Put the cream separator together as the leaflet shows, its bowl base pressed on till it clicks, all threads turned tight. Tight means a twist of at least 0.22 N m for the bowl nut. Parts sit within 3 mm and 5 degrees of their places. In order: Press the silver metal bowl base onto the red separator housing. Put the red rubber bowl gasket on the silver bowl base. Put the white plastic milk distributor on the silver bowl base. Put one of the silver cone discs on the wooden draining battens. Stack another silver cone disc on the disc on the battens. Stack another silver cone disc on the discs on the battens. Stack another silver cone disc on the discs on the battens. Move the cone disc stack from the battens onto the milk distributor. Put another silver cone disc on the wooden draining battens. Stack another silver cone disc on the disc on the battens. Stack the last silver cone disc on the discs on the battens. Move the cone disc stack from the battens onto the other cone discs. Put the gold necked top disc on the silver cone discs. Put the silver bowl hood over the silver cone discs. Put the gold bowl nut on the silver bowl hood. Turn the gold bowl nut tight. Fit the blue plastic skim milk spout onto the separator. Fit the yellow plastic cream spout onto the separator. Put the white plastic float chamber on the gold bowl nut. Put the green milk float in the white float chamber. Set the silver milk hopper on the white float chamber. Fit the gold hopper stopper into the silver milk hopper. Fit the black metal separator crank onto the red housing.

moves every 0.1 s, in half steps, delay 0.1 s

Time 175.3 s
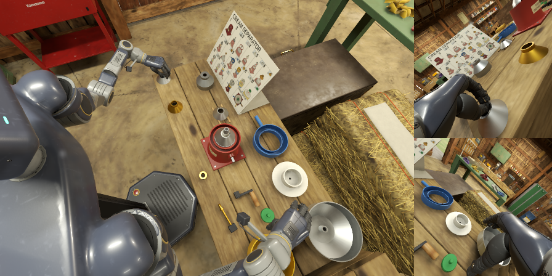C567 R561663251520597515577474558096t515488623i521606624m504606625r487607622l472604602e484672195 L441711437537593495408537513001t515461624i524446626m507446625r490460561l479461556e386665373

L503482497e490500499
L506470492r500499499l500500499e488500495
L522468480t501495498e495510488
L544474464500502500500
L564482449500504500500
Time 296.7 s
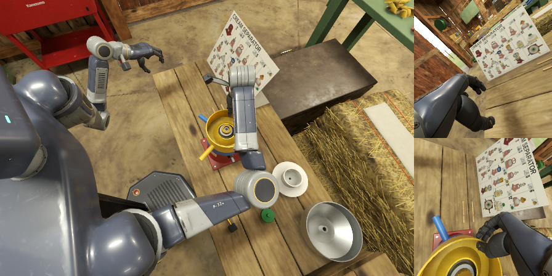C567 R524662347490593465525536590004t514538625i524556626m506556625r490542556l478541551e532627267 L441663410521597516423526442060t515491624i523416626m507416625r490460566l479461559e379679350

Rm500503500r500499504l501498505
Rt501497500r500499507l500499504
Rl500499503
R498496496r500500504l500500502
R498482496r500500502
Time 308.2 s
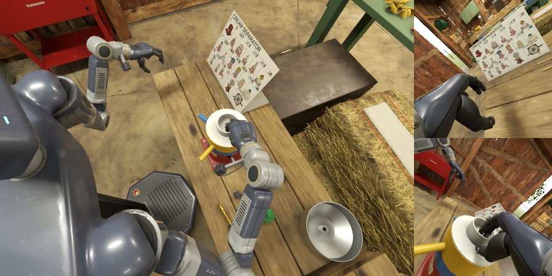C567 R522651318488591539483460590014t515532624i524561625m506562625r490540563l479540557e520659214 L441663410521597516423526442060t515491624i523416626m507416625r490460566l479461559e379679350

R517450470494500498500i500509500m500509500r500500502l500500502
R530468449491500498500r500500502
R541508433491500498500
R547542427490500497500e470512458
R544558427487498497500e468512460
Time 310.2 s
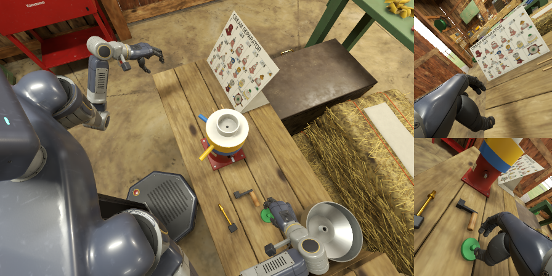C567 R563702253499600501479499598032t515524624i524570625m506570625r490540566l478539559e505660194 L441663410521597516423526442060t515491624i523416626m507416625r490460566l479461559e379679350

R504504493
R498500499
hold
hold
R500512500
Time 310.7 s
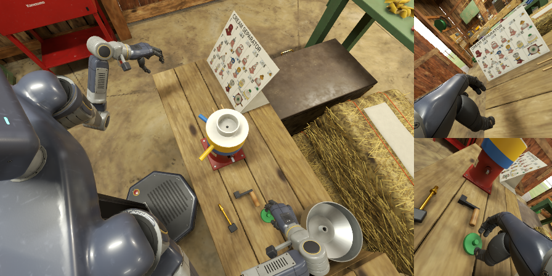C567 R564703252500600500479500598032t515524624i524570625m506570625r490540566l478539559e506660195 L441663410521597516423526442060t515491624i523416626m507416625r490460566l479461559e379679350

R499526502501500498500
R499528502
R499524502
R499516502
hold
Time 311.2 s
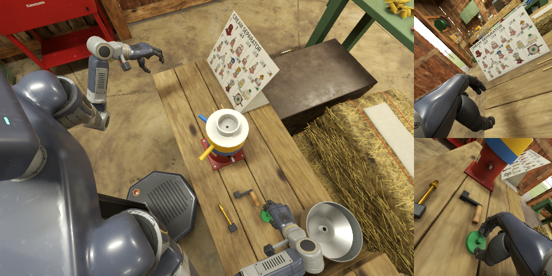C567 R564709252500600500479500598032t515524624i524570625m506570625r490540566l478539559e505662196 L441663410521597516423526442060t515491624i523416626m507416625r490460566l479461559e379679350

hold
Rt500504500i500496500m500496500
Rt500505500i500495500m500495500
Ri500495500
R498498499t500504500i500495500m500495500
Rt500503500i500495500m500495500
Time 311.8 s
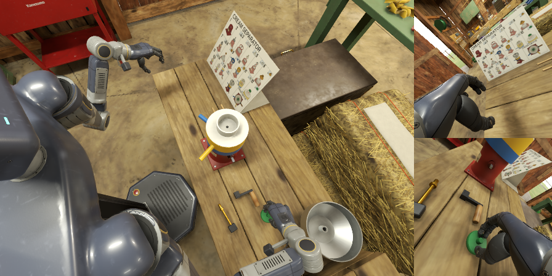C567 R564710253500600500479500598023t515528624i524566625m506566625r490540566l478539559e504662196 L441663410521597516423526442060t515491624i523416626m507416625r490460566l479461559e379679350

Rt500503500i500495500m500495500
Rt500503500i500495500m500495500
Rt500504500i500495500m500495500
Rt500504500i500494500m500495500
Rt500504500i500494500m500495500
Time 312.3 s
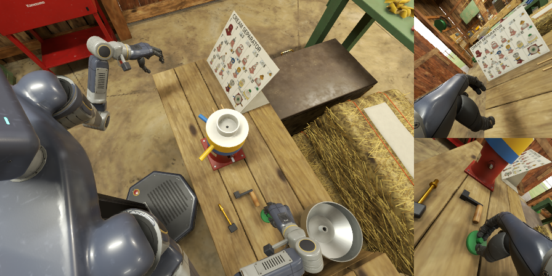C567 R564710252500600500479500598011t515532624i524559626m506559625r490540566l478539559e504662196 L441663410521597516423526442060t515491624i523416626m507416625r490460566l479461559e379679350

Rt500499500i500499500m500495500
Rt500503499i499498499m500499499
Rt501508497i499496498m500498498r500500498l501500498
Rt501507498i500497499m500500499r500500497
Rl500500497
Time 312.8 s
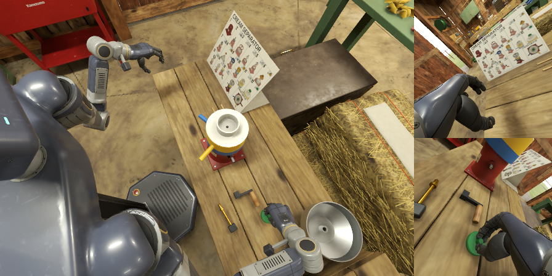C567 R564710252500600500479500598007t515533624i524555626m506555625r490540565l479539559e504662196 L441663410521597516423526442060t515491624i523416626m507416625r490460566l479461559e379679350

Rt500504499r500500497
Ri499497499m500498499l500500498
hold
Rt501505499r499501499l500501498
R497496500
R497482500r500501499
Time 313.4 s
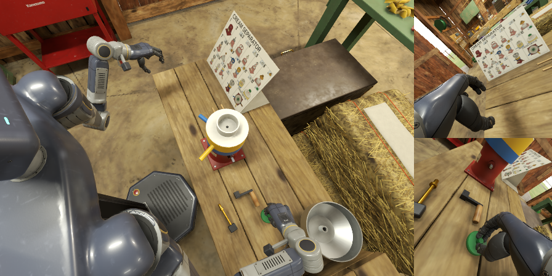C567 R564710252500600500479500598007t515534624i524555626m506556625r490541561l478540555e504662196 L441663410521597516423526442060t515491624i523416626m507416625r490460566l479461559e379679350

R496464505r500501499e505488491
R490452515e506486490
R482444527t501506499e505488494
R472436545r500500499e508490499
R464428558e514488502
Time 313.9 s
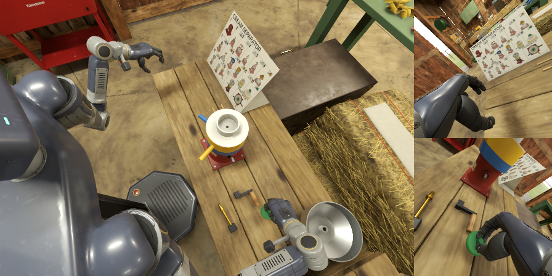C567 R562698257500600500479500598007t515534624i524556626m506556625r490542560l478540554e506660195 L441663410521597516423526442060t515491624i523416626m507416625r490460566l479461559e379679350

R461422564e522486505
R460420566i499496499m500497499l501500499e528482511
R460420566e534476513
R460420566e540472518
R460420566r500501499e543470523
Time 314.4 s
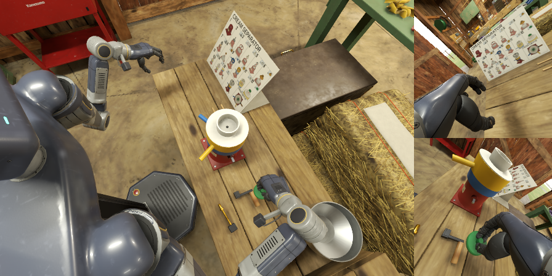C567 R551676275500600500479500598006t515534625i524556626m507556625r490542559l479540553e512655197 L441663410521597516423526442060t515491624i523416626m507416625r490460566l479461559e379679350

R460422566e546464529
R460422566e550458534
R460420566e550454543
R458420564e548450546
R458422564e545446552
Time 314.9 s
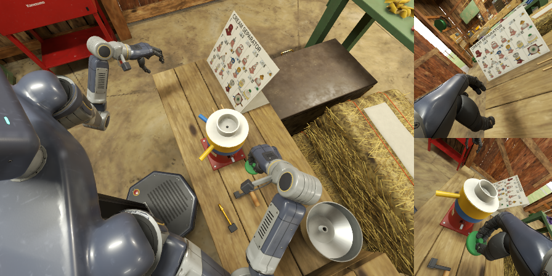C567 R540655294500600500479500598006t515534625i524556626m507556625r490542558l479540553e526644206 L441663410521597516423526442060t515491624i523416626m507416625r490460566l479461559e379679350

R457426569e543444560
R456432573e538444566
R451448579e531448571
R447464584
R450482581
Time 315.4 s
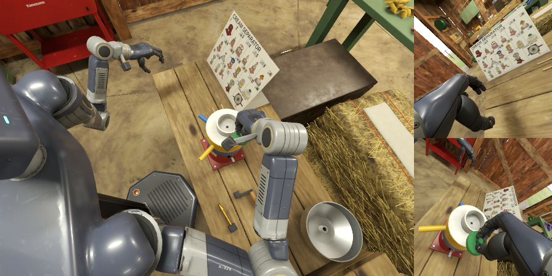C567 R528637314500600499479501598006t515534625i524555626m507556625r490542558l479540553e537628223 L441663410521597516423526442060t515491624i523416626m507416625r490460566l479461559e379679349

R457498569
R472514545
R485520521
R493514505
hold
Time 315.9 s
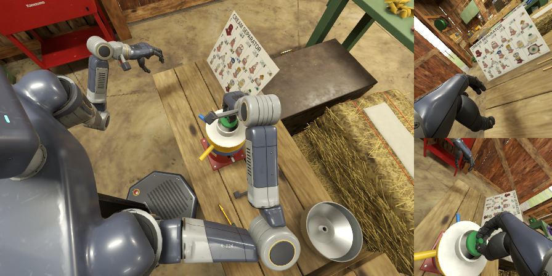C567 R520639328500600499479501598006t515534625i524555626m507556625r490542558l479540553e539625237 L441663410521597516423526442060t515491624i523416626m507416625r490460566l479461559e379679349

R500500497
hold
R498500499
R500506497500500503500
R498514496500500506500
R498520496499502504500e498510493
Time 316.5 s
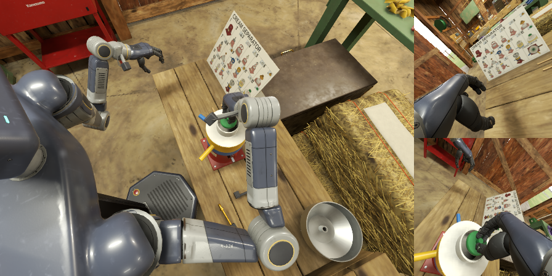C567 R520640328498600500479500598006t515534625i524555626m507556625r490542558l479540553e539626237 L441663410521597516423526442060t515491624i523416626m507416625r490460566l479461559e379679349

R498524496e498510493
R498526499e497516495
R498528499e496518492
R500524497
R498522496
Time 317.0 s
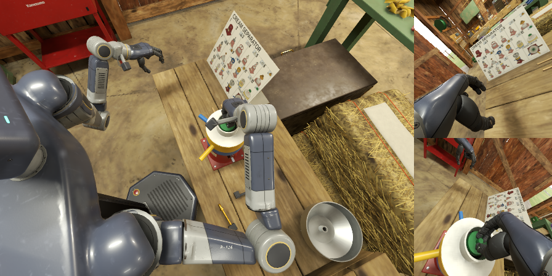C567 R520648328497600499480500598006t515534625i524555626m507556625r490542558l479540553e538630235 L441663410521597516423526442060t515491624i523416626m507416625r490460566l479461559e379679350

R497512497
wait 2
Rt500503499i499498499m500499499
Rt500499500i500499500m500499500
Rt500498500i500502500m500502500
Rt500497500i500503500m500503500
Rt500497500i500504500m500505500
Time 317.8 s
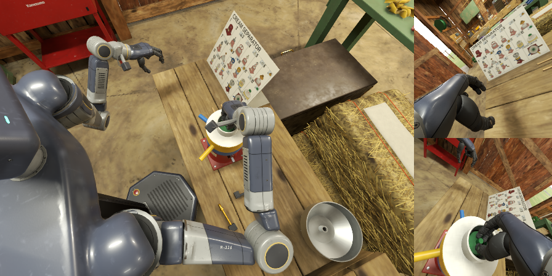C567 R519650328497600499480500598009t515532625i524556626m507556625r490542558l479540553e537632234 L441663410521597516423526442060t515491624i523416626m507416625r490460566l479461559e379679350

Rt500497500i500504500
Rt500501500i500504500m500503500r500498503l500499502
Rm500502500l500499503
R500490497m500502500l500499502
R500474500r500500502l500500502
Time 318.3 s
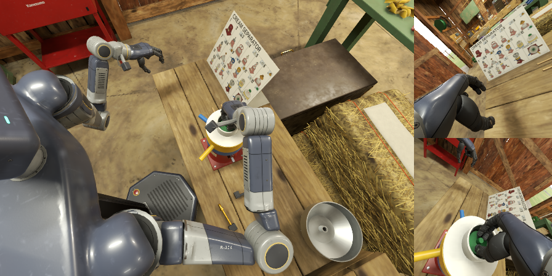C567 R519650328497600499480500598015t515531625i524562626m507561625r490541560l479540555e537632234 L441663410521597516423526442060t515491624i523416626m507416625r490460566l479461559e379679350

R508460491500502500500t500493500i500508500m500508500r500500502
R524454475500510500500t500489500i500511500m500511500r500500502l500500502
R545464457500520500500i500510499r500500502
R564486437501528498500r500500502l500500502e493496437
R576508426501532498500r500500502e485512425
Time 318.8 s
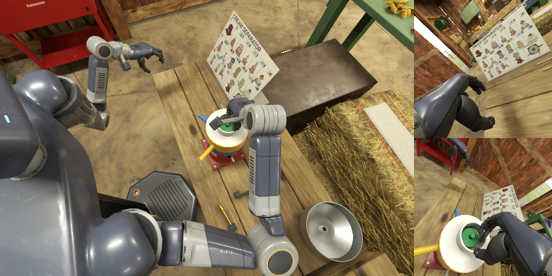C567 R525641323497600499487500599034t515522625i524572626m507572625r490540563l478539557e538628231 L441663410521597516423526442060t515491624i523416626m507416625r490460566l479461559e379679350

R579522425500534500500r500500502e480522428
R576528429498534499500l501500501e478522434
R575534430498532499500e474524438
R572538430498532499500e470526446
R571538432498532499500e471526454
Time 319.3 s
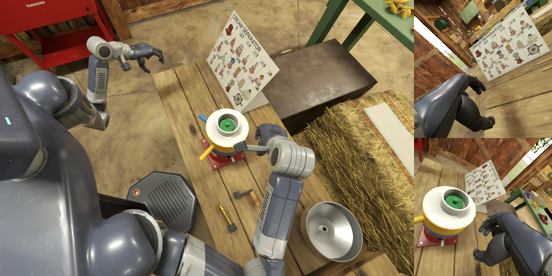C567 R547647304498600500519500598038t515521625i524574625m507573625r490540566l479539559e532633211 L441663410521597516423526442060t515491624i523416626m507416625r490460566l479461559e379679350

R570538433498532499500e471524457
R573538433498532499500e471522463
R573538433500534497500e472520468
R571540432500534497500e474520472
R572538430500532500500e478518479
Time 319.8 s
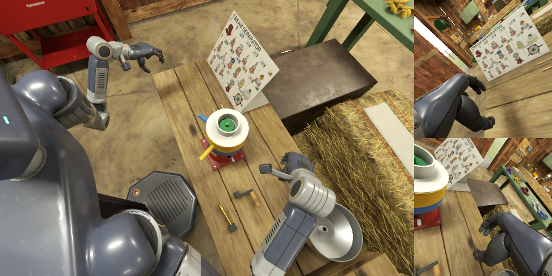C567 R567658285498600500549500587038t515520625i524574625m507573625r490540566l479539559e524640200 L441663410521597516423526442060t515491624i523416626m507416625r490460566l479461559e379679349

R574538432500532500500e482514484
R574540432500534497500e485512487
R573540433500532497500e488512492
R573540433498532499500e493510499
R572540430498532499500e499504502
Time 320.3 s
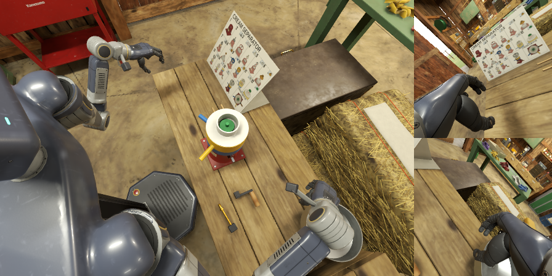C567 R588669266499600501573500568038t515520625i524574625m507573625r490540566l479539559e519644195 L441663410521597516423526442060t515491624i523416626m507416625r490460566l479461559e379679350

R571540432498532499500
R573540433498532499500
R570540436498532496500
R563536441498530496500
R551528452498524499500e514492514
